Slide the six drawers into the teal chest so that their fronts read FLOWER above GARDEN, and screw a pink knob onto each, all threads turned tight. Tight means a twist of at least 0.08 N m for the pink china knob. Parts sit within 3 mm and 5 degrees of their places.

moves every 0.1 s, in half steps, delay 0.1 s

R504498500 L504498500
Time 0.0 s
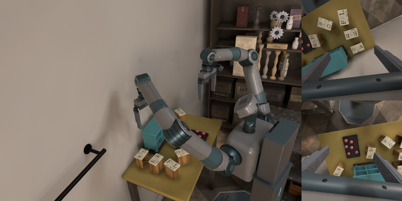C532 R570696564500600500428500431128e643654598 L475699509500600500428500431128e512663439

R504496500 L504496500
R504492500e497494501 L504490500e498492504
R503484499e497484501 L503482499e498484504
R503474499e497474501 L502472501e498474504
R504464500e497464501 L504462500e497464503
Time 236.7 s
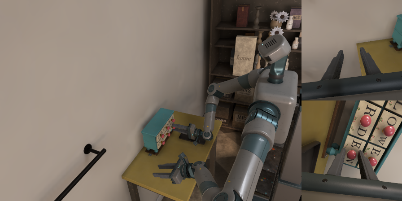C532 R512776588412500547486405474037e598719613 L481741456421543544549500587048e545671352

hold
hold
hold
hold
R502498501456500523481
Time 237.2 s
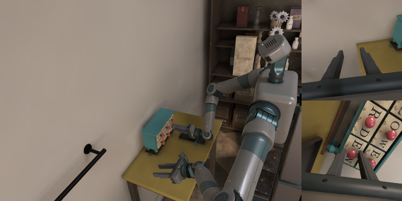C532 R512776588412500548484406471037e597719613 L481741456421543544549500587048e545671352

R502498501412500546500
R502498501376500566500e558546511
R503498503365500572500
R501498503361500575500
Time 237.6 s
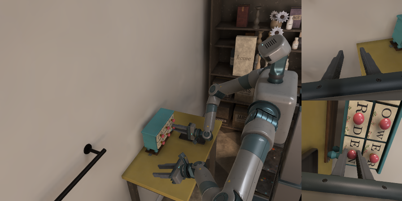C532 R511776588412500548509402516025e605725614 L481741456421543544549500587048e545671352

R503498503359500574492e562550502
R502498501359500576500
R502498501359500576500e556544495
R502498501359500576500
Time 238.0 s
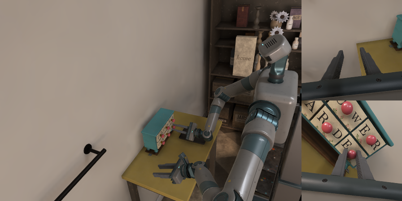C532 R511776588412500548542452577025e615733614 L481741456421543544549500587048e545671352

R501498503359500576500e550542488
R503498503359500576500
R503498503359500576500e548540483
R501498503359500576500
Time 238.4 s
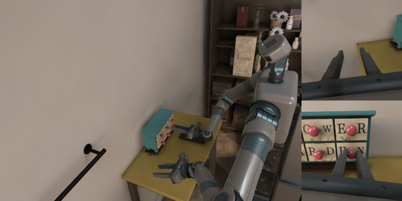C532 R511776588412500548542548577025e624740612 L481741456421543544549500587048e545671352

R501498503359500576500e541536478
R502498501359500576500
R501498503359500574500e538534475
R501498503359500574500
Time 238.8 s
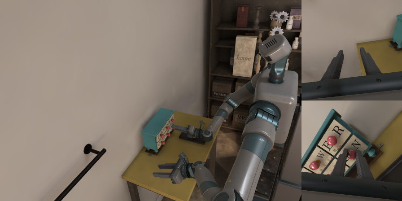C532 R511776588412500548514596526025e631746608 L481741456421543544549500587048e545672352

R501498503365500570500e535530473
R501498503401500552500
R501498503450500527512
R502498501522500489500
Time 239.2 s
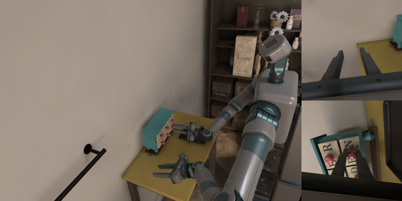C532 R511776588412500548479589461025e636751605 L481741456421543544549500587048e545672352

R504498502579500459500e475480518
R504500500618500438500
R504498500635500430500e456464528
R504498500639502425500
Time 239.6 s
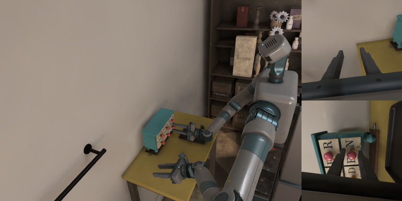C532 R511776588412499547504600509037e632747608 L481741456421543544549500587048e545672352

R504498502641502426500e451462525
R504498502641500426500
R502498501641500426500e450458523
R502498501641500424500
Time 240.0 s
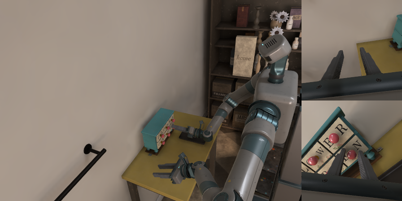C532 R512776588412500548536565567037e625741612 L481741456421543544549500587048e545672352

R502498501641500424500e445456514
R502498501643500425500
R502498501642500426500e442454511
R502498501642500426500
